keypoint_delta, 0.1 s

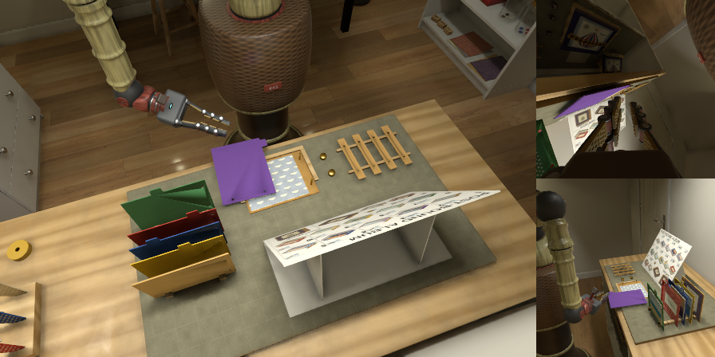R -164 756 638, 93 28 -25, 35 -37 86, 18. Base. Camera 831, -3 85 52, 100 4 0

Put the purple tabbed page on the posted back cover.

R501514520492492479498477468 B500500500
